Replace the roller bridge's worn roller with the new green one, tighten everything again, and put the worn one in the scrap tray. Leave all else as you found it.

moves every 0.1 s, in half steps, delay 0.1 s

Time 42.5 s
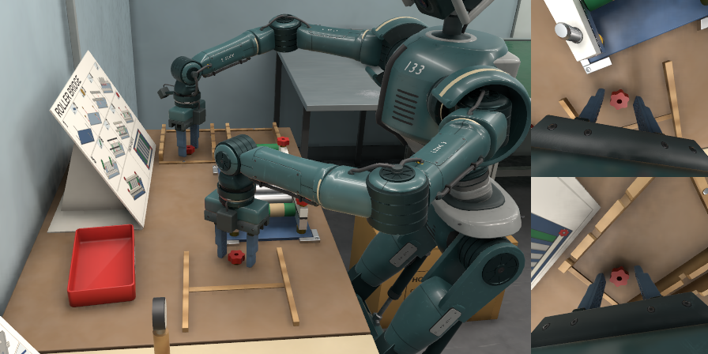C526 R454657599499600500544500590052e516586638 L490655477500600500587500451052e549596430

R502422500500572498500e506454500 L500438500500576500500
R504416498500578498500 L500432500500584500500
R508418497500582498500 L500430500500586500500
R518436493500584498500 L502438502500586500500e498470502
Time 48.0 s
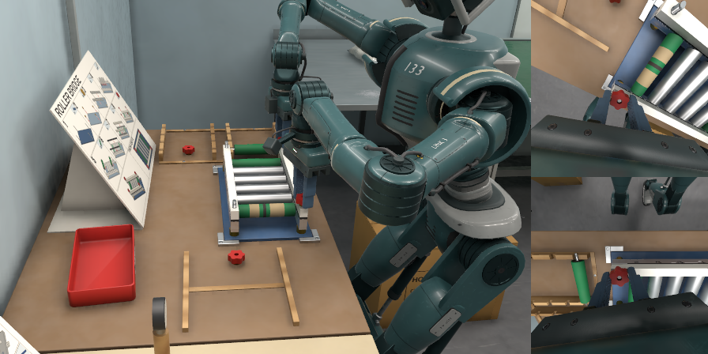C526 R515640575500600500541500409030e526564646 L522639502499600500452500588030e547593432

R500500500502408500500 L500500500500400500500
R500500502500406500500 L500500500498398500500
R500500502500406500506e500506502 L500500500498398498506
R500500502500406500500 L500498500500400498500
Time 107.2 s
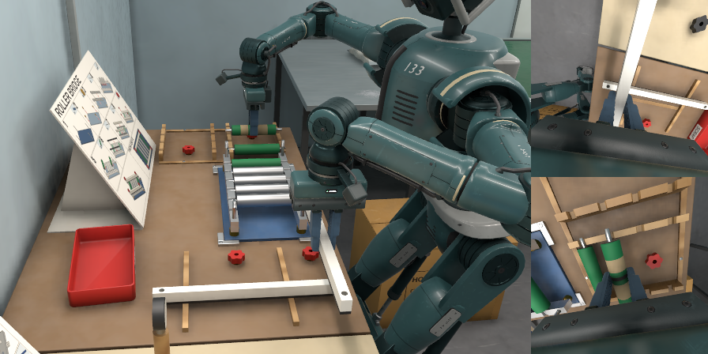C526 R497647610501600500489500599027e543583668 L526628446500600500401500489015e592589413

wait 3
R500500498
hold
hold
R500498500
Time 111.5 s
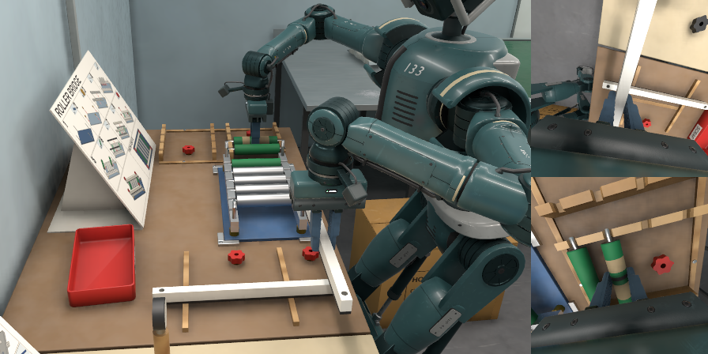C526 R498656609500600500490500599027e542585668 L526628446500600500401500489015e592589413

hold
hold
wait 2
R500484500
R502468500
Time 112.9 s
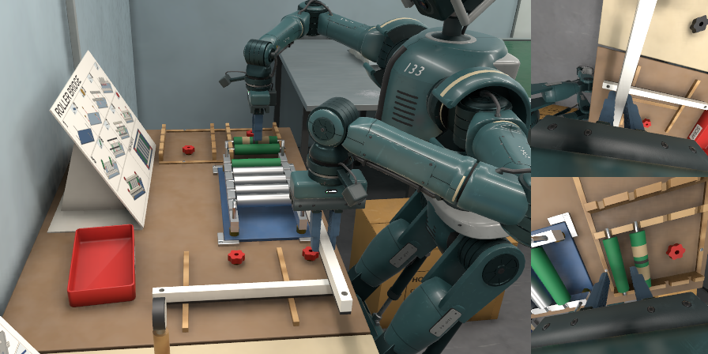C526 R500645598500600500490500599037e536581662 L526628446500600500401500489015e592589413

hold
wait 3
R498502502
hold
hold
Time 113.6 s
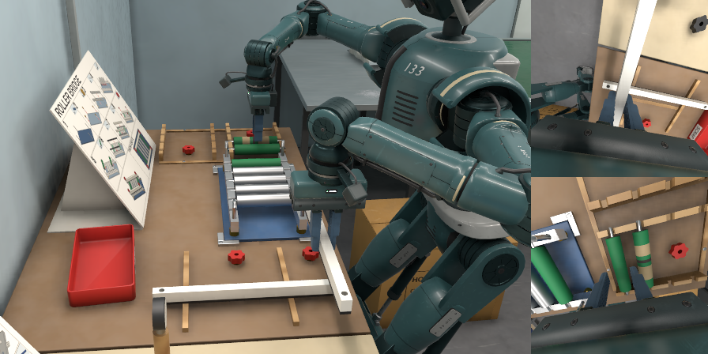C526 R500645597500600500490500599037e535581662 L526628446500600500401500489015e592589413

hold
R500516500
R500534500
R500540500e494506494
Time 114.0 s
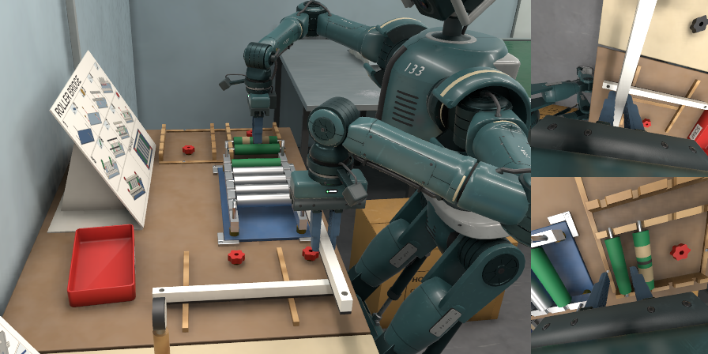C526 R500648597500600500490500599037e535581662 L526628446500600500401500489015e592589413

R500536500
R500528500
R500520500
R500510500
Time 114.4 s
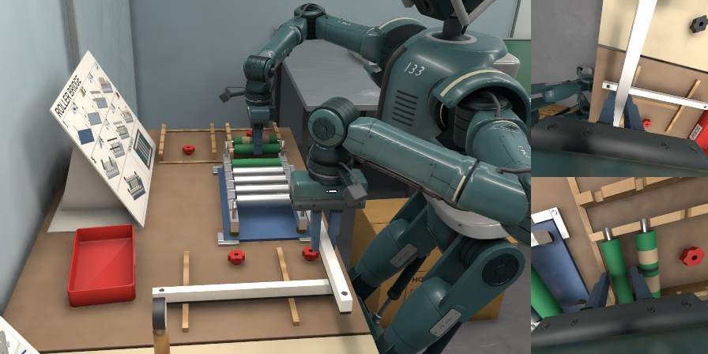C526 R500655597500600500490500599037e534583661 L526628446500600500401500489015e592589413

R500502500
hold
R500500500500500500485
hold
hold
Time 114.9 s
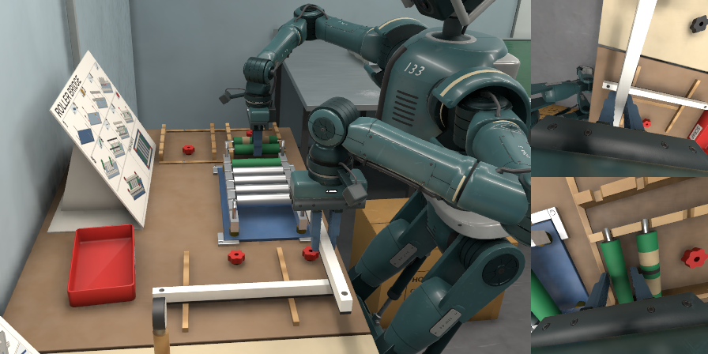C526 R500656597500600500490500599036e534584661 L526628446500600500401500489015e592589413

hold
hold
R500500500500500500493
R500500500500500500504
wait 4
R500482500
R500460500
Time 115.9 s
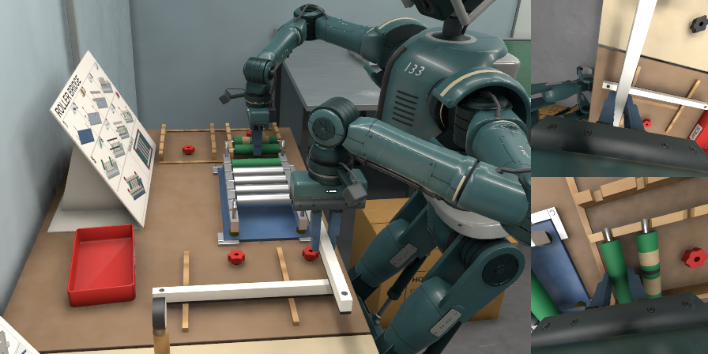C526 R500656597500600500490500599027e534584661 L526628446500600500401500489015e592589413

R500436500
R502422498
R501414488
R502420474
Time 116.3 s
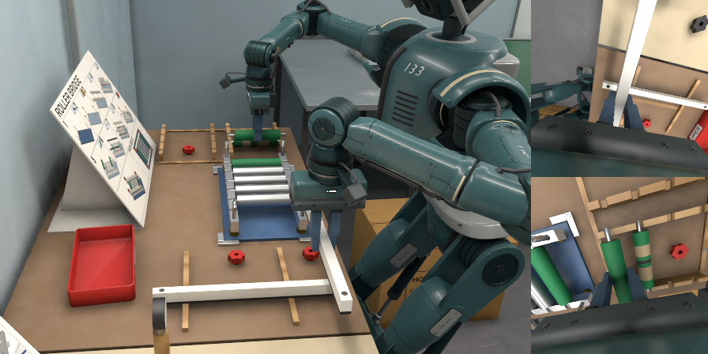C526 R500643597500600500490500599027e536580662 L526628446500600500401500489015e592589413

R502448442e467466462
R504476414e447468438
R505492399e443476430
R505496397498498500500e444486422
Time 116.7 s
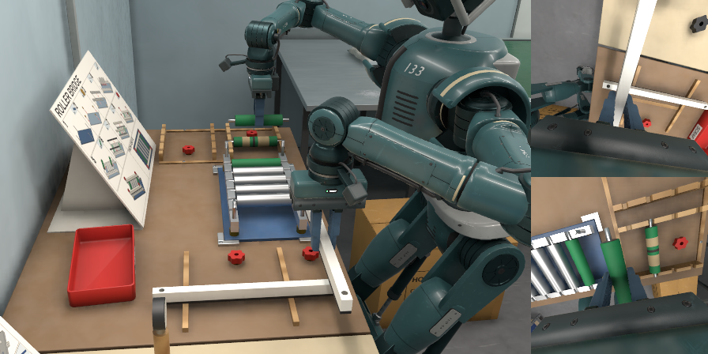C526 R500632585500600501490499600027e529573654 L526628446500600500401500489015e592589413

R505500397e448490415
R505500397e456486415
R505500397
R505498399
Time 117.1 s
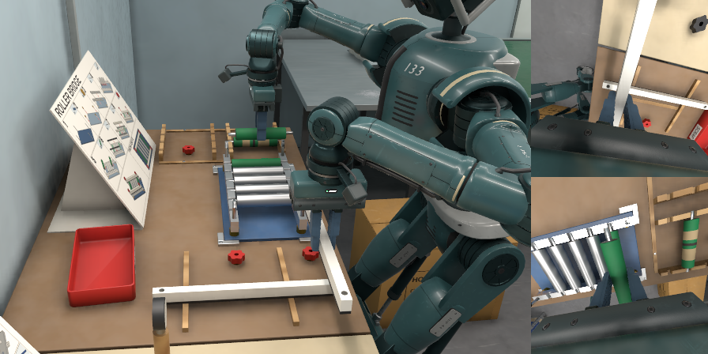C526 R501631562500600500489500599027e518570635 L526628446500600500401500489015e592589413

R505498399
R505500399
R507504399
R507508401
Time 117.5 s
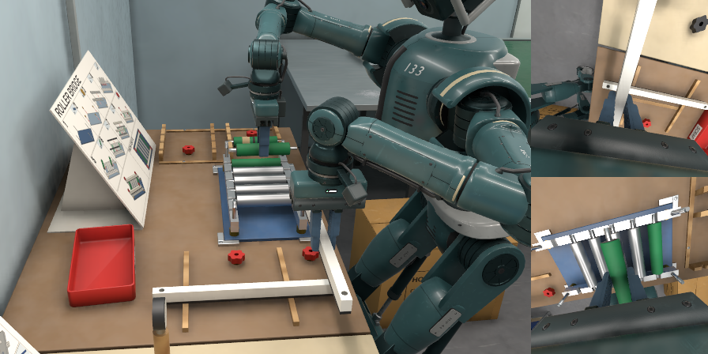C526 R502631540500600500489500599027e511569614 L526628446500600500401500489015e592589413

R503522408e497510408
R502534416e502516416
R503538432
R502536448498500500500
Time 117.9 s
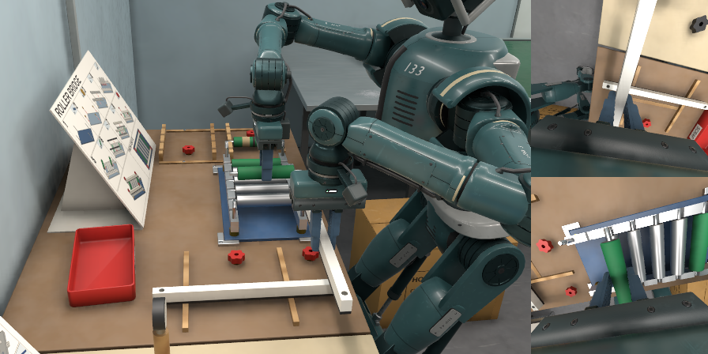C526 R504636519500600500489500599027e511572593 L526628446500600500401500489015e592589413

R499528464
R498518476
R501508488500500500500
hold
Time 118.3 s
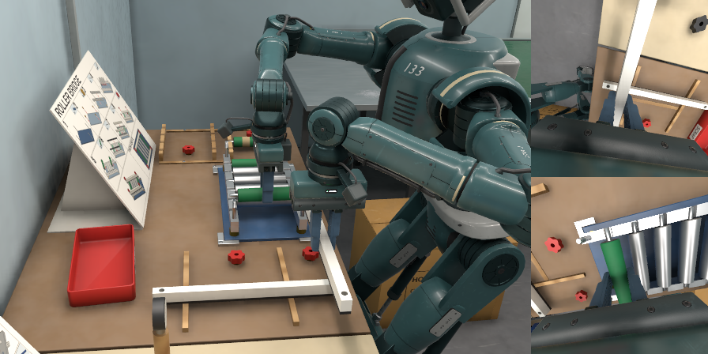C526 R504642510500600500489500599027e512576584 L526628446500600500401500489015e592589413

hold
hold
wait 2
R500500500
R500504500
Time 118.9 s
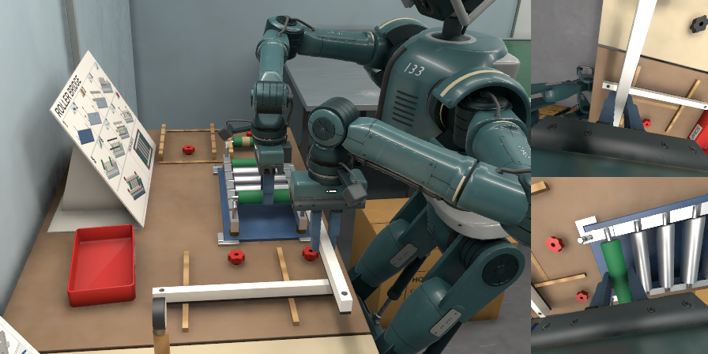C526 R504643510500600500489500599027e512576583 L526628446500600500401500489015e592589413

R500508500
R500510502
R500510502
R500510500
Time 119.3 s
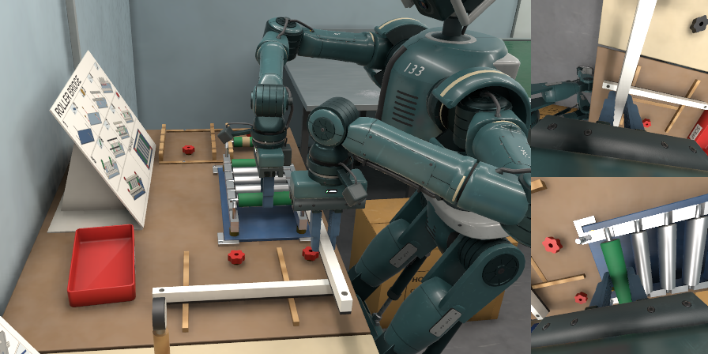C526 R504644510500600500489500599027e512577583 L526628446500600500401500489015e592589413

R500508500
R500508500
R500510500
R500510500
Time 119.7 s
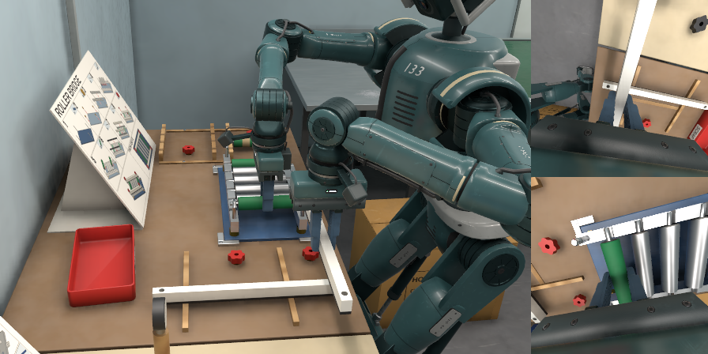C526 R504647510500600500489500599027e512578583 L526628446500600500401500489015e592589413

R500508500
R500508500
R500508500
R500508500
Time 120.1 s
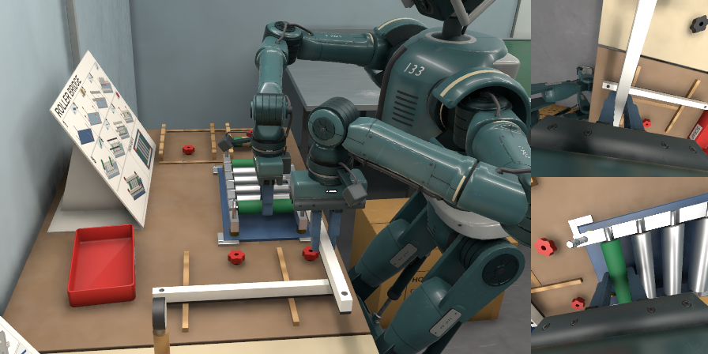C526 R504649510500600500489500599027e512580583 L526628446500600500401500489015e592589413

R500508500
R500510500
R502508500
hold
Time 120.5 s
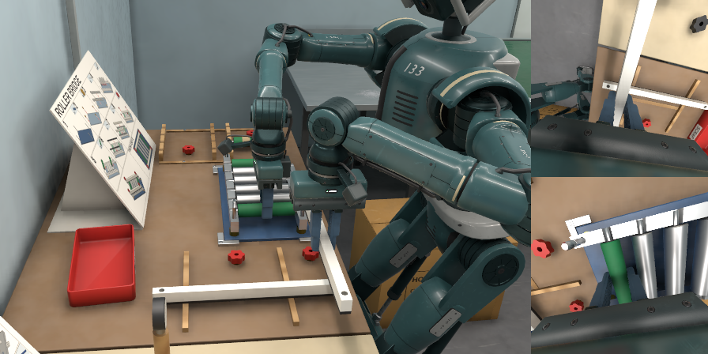C526 R504651510500600500489500599027e511581583 L526628446500600500401500489015e592589413

hold
R500502498500500498510
R500502498500500498508
hold
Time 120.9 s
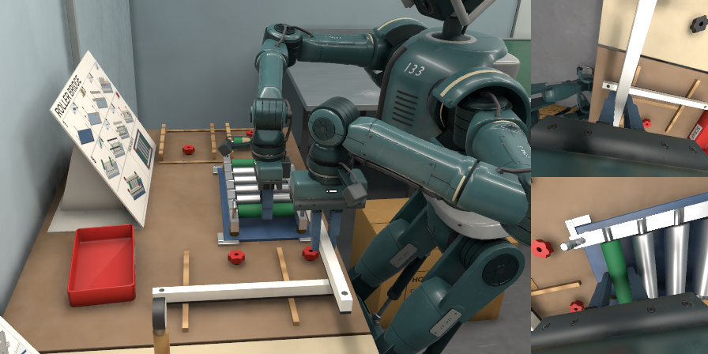C526 R504651510500600500490500599033e512581583 L526628446500600500401500489015e592589413

hold
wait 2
R500478502
R500452502
R500432502
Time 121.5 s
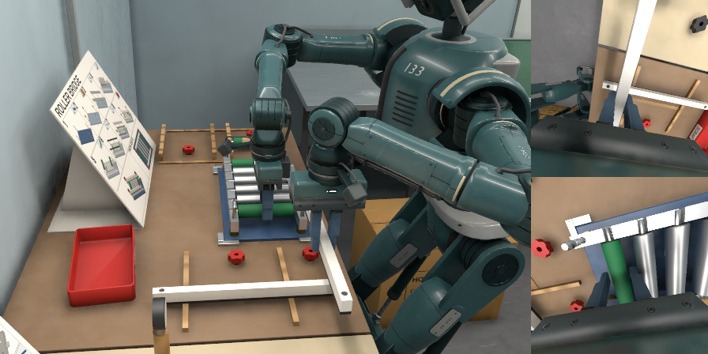C526 R504650510500600500489500599035e512580583 L526628446500600500401500489015e592589413

R497426508500504500517
R482440533500522500500
R468462560500540500500 L500498504
R457482577500552500500 L499498518
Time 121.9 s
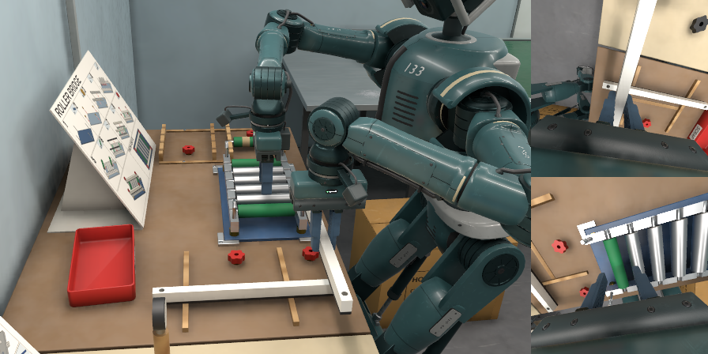C526 R502635513500600500497500600050e512573587 L526628446500600500401500489015e592589413

R452494586500558500500e497482574 L497500536
R450500588500558500500 L496500558
R452500588502558500500 L495500577
R452500590502558500500 L494500591
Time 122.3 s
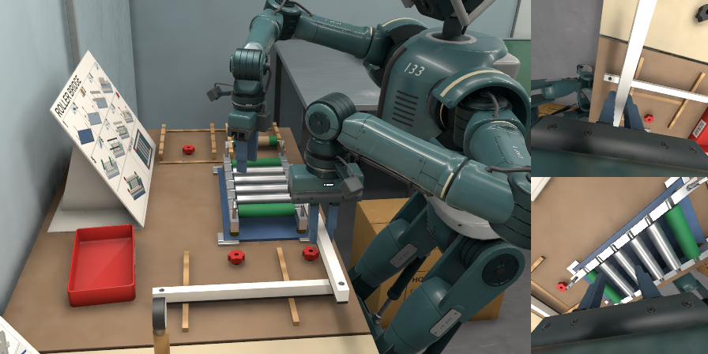C526 R492633531500600499538501593052e511569603 L526628453500600500401500488015e587590413

R450500590500560500500 L493500597
R452500588500560500500 L493500597
R452500588500558498500 L493500597e416496534
R452500588500558500500e514498553 L493502599e415496542
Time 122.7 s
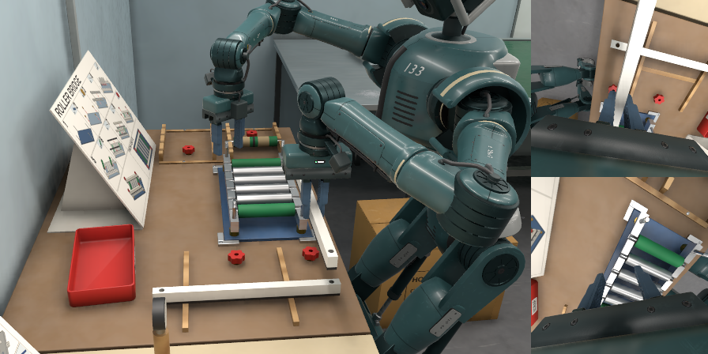C526 R482633551500600500575501566052e512569618 L524628474500600499401500488015e570591418

R452500588500558500500e513498547 L493500599
R450498588500558500500e515498543 L495500599
R452500590502558500500 L495500597
R452498588502558500500e505500520 L493500597e427482569
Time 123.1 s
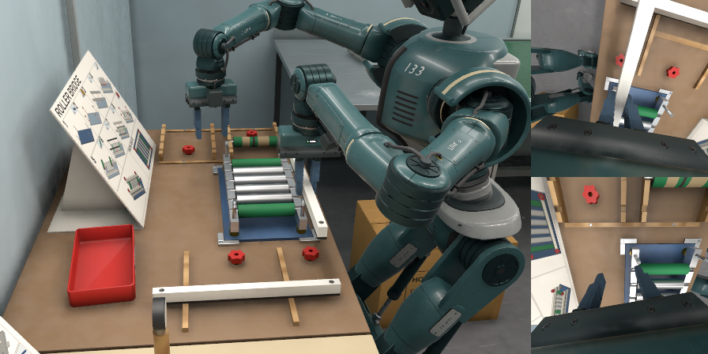C526 R471633570500600499596500527052e515569630 L522628496500600500401500488015e551591429

R452502588500558500500e510506529 L493500597e435470573
R454514583500556502500 L493500597e439476578
R457528577500552500500 L493500597
R468548558500538500500 L492502589
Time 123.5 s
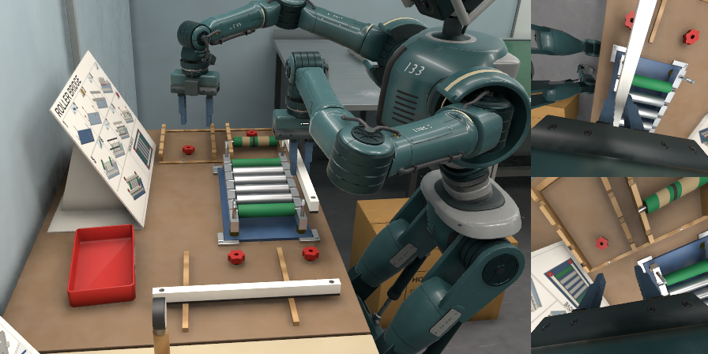C526 R459635591500600500598500478052e518572637 L520629520500600500401500489015e532586450

R479558538500526502500 L494502581
R487550521500516502500 L497508564
R493534513500508500500 L497516546
R496518506 L498522524
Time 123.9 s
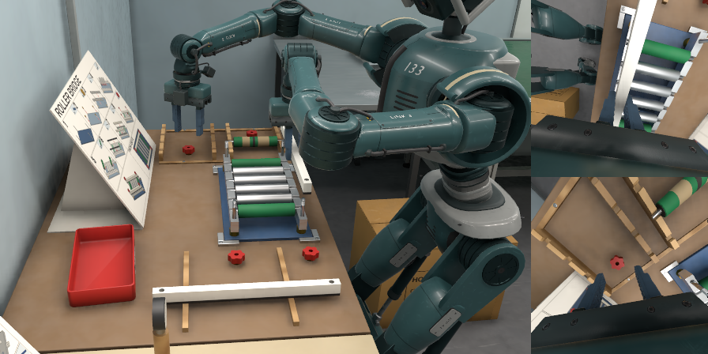C526 R455645599500600500592500461052e517576638 L519630535500600500401500489015e527586461

L498520506
hold
L502502498
hold
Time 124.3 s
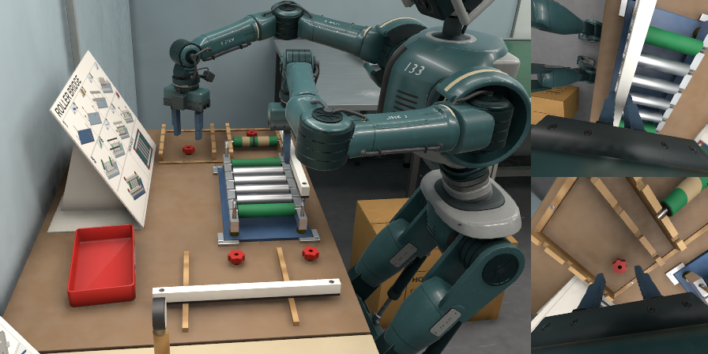C526 R454647599500600500592500460052e517578638 L519634538500600500401500489015e526588464

L500500500
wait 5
L500500500
L500504502
L500506502
L500508500
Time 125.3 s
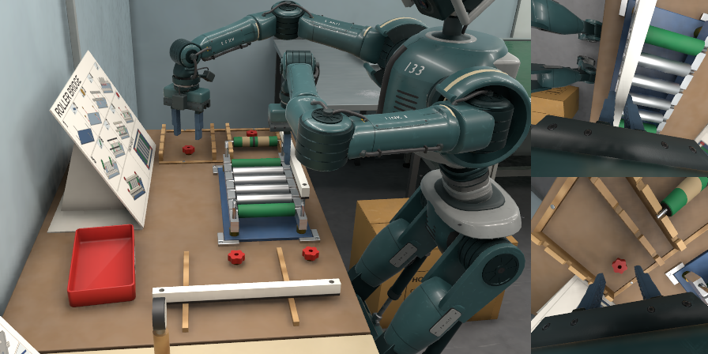C526 R454647599500600500592500460052e517578638 L519634539500600500401500489015e526588464

L500506500
L500506500
L500506500
L500506500
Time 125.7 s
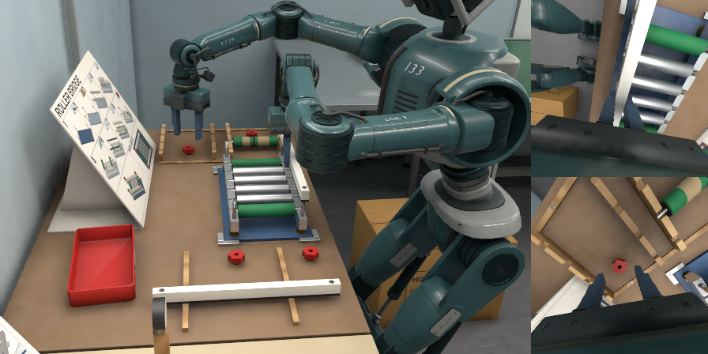C526 R454647599500600500592500460052e517578638 L519636539500600500401500489015e526589464

L500504500
L500504500
L500506500
L500506500
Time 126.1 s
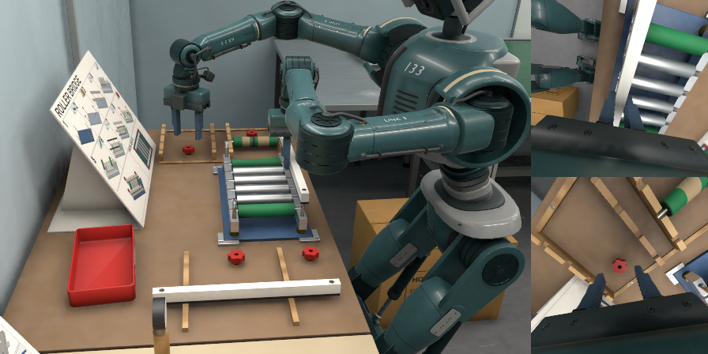C526 R454647599500600500592500460052e517578638 L519637539500600500401500489015e526590464

L500506500
L500508500
L500506500
L500504500
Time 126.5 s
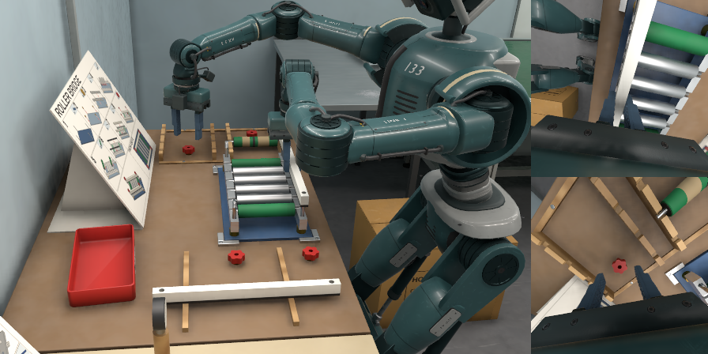C526 R454647599500600500592500460052e517578638 L519639539500600500401500489015e526590464

L500504500
L500506500
L500504500
L500504500
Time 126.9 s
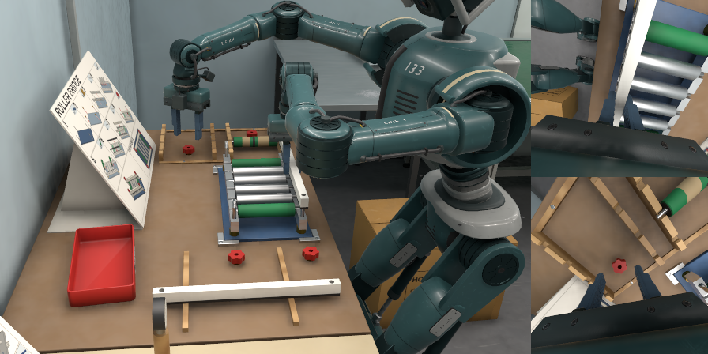C526 R454647599500600500592500460052e517578638 L519640539500600500401500489015e526591464

L500504500
L500504500
L500504500
L500508500
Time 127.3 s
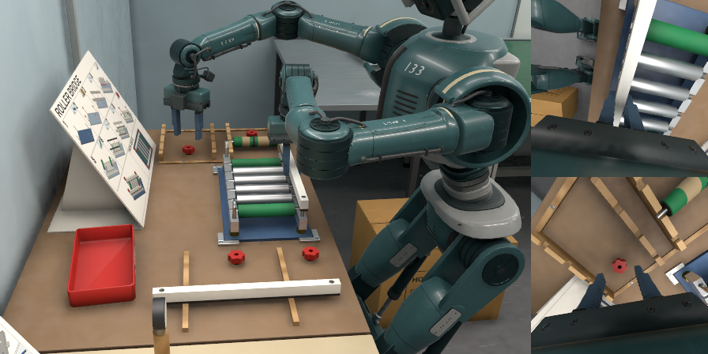C526 R454647599500600500592500460052e517578638 L518641539500600500401500489015e526592464

L500510500
L500510500
L500510500
L500510500
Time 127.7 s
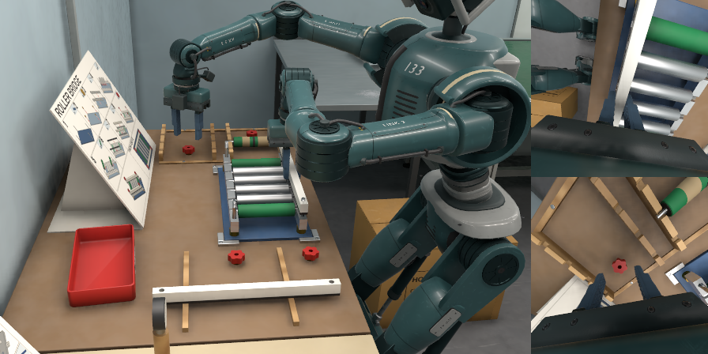C526 R454647599500600500592500460052e517578638 L518643539500600500401500489015e526593464

L500510500
L500510500
L500508500
hold
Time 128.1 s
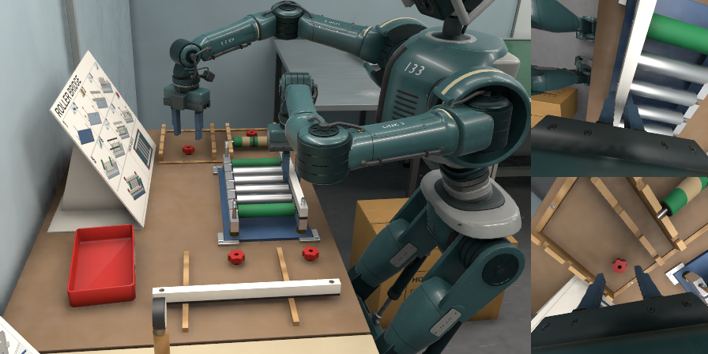C526 R454647599500600500592500460052e517578638 L518646539500600500401500489015e526594464

L500498500
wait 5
L500500500500500500514
hold
hold
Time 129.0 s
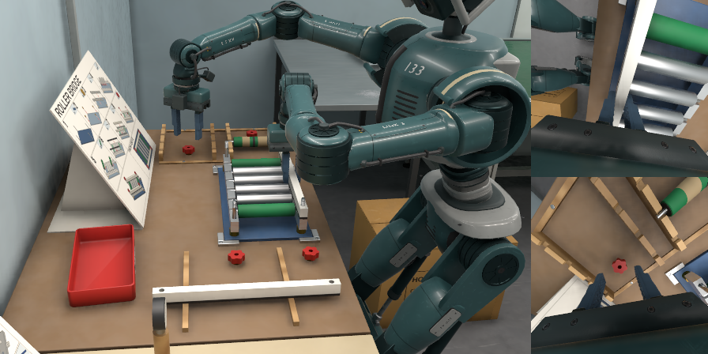C526 R454647599500600500592500460052e517578638 L518646539500600500401500489020e526594464

hold
hold
hold
L500478500
L500454498
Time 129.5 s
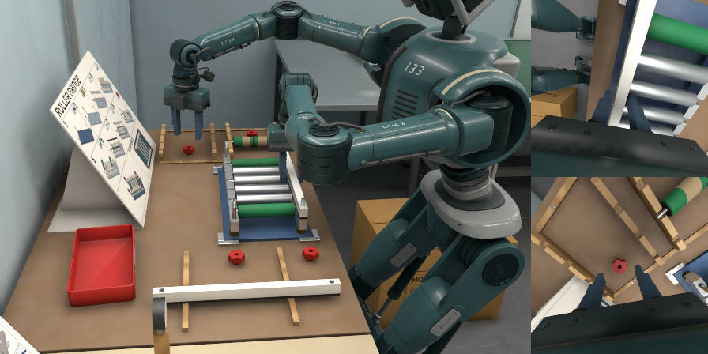C526 R454647599500600500592500460052e517578638 L519645539500600500401500489029e526594464

L499438488500506500500
L498436474498512500508
L497458454498522500500
L496482438500532500500
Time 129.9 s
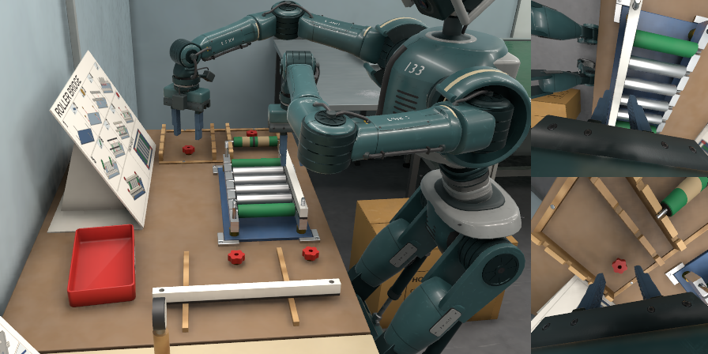C526 R454647599500600500592500460052e517578638 L518632533499600500400499498037e528587459

L497496430500536498500
L497500430500536498500
L495502432500536500500
L495502430500536500500
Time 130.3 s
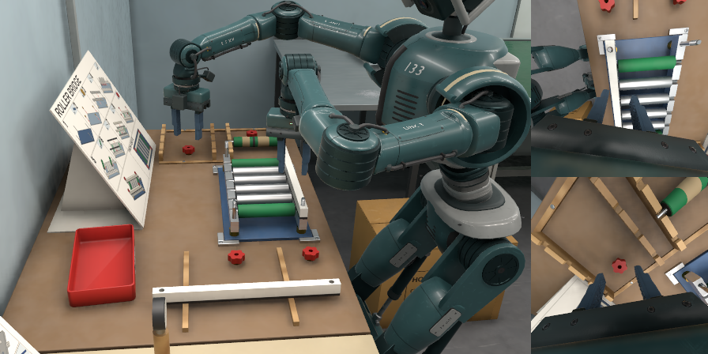C526 R454647599500600500592500460052e517578638 L518631519500600500402500522037e533588448

L495500430500534500500
L495500432500534500500
L495500430500536500500
L495500430500536500500
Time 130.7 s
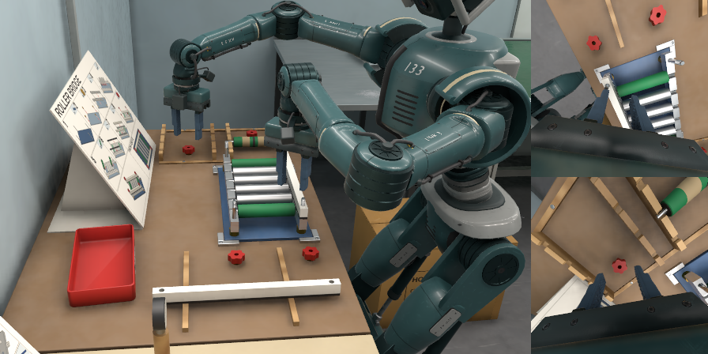C526 R454647599500600500592500460052e517578638 L517631504500600500412500547037e543589436

L495500430500536500500
L495500432498536500500
L495500432498536500500
L495500430500536500500
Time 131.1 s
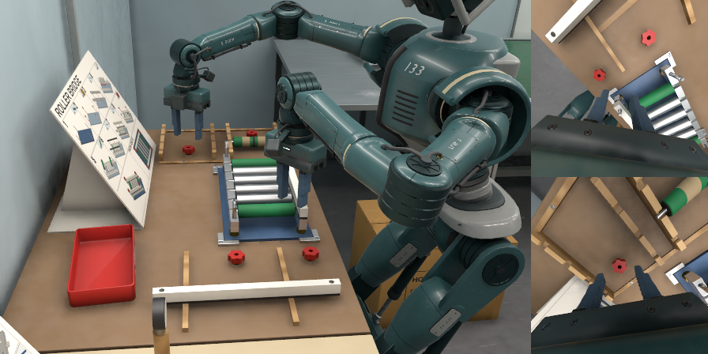C526 R454647599500600500592500460052e517578638 L516631487500600500431500572037e557591425

L495502430500534500500
L495506432500534500500
L495512432500536500500
L495518430500536500500
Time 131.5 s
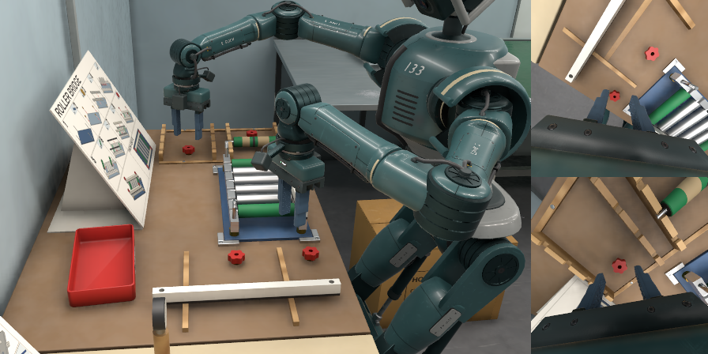C526 R454647599500600500592500460052e517578638 L515632473500600501449499586037e565591420

L495522430500536500500
L495522432498536500500
L496520438498532500500
L494518446500528500500
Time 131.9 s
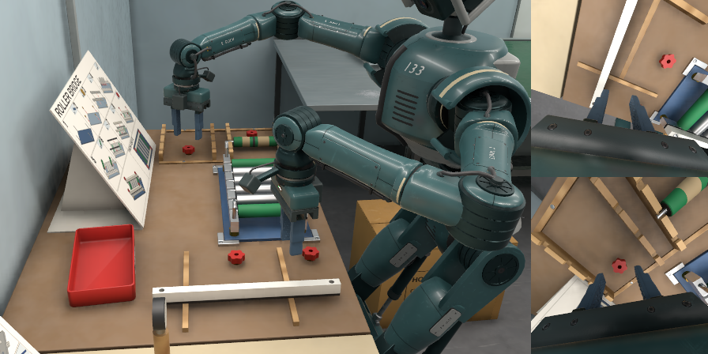C526 R454647599500600500592500460052e517578638 L514637458500600500474500597037e575592416

L497514460500520500500
L498510474500514500500
L499504488
hold
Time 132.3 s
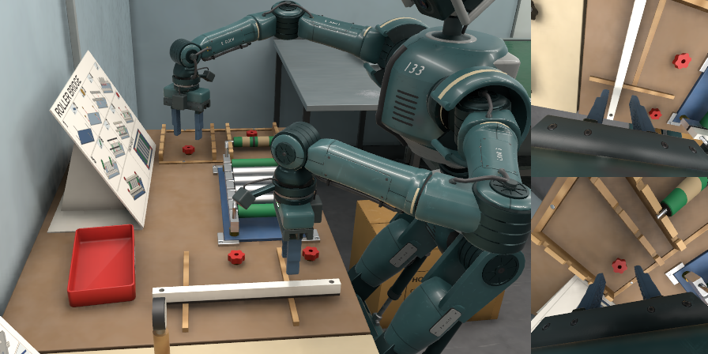C526 R454647599500600500592500460052e517578638 L514640450500600501488499599037e580593415

hold
L500500500
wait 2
L478510498500500500495e484494503
L454518495e465500511
L439522494
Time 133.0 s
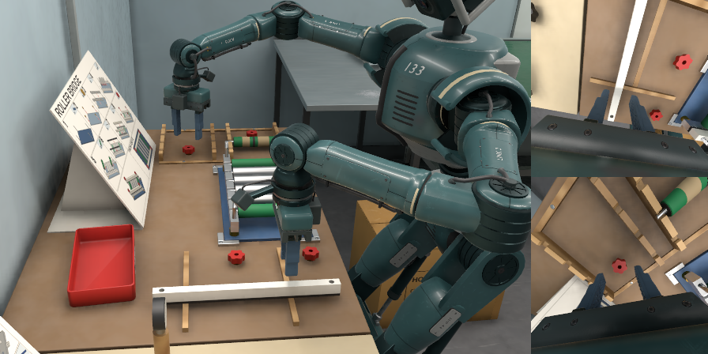C526 R454647599500600500592500460052e517578638 L512641450500600501488500599032e578592415

L437528494
L447530494
L462532495498500502500
L478536498
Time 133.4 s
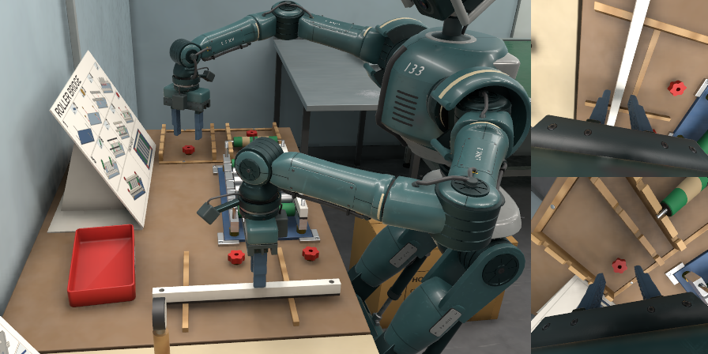C526 R454647599500600500592500460052e517578638 L499646448501600501488499599032e568594419

L492538499
L498530498
L500520500
L500510502
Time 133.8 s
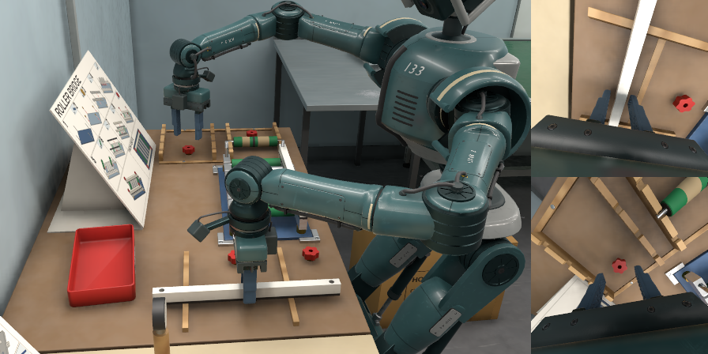C526 R454647599500600500592500460052e517578638 L496654448500600500488500599032e566597420

hold
hold
L500500500500500500468
hold
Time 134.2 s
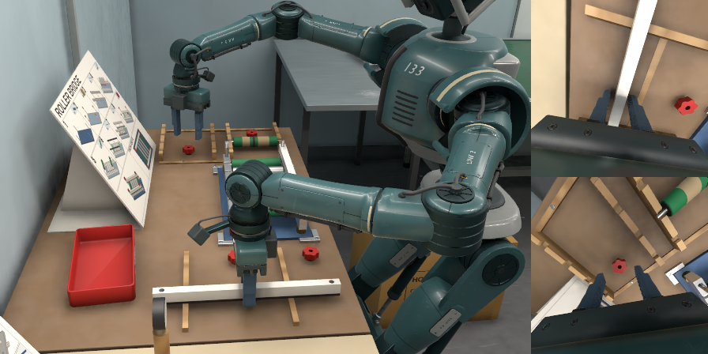C526 R454647599500600500592500460052e517578638 L496655448500600500488500599032e566597420

hold
hold
hold
hold
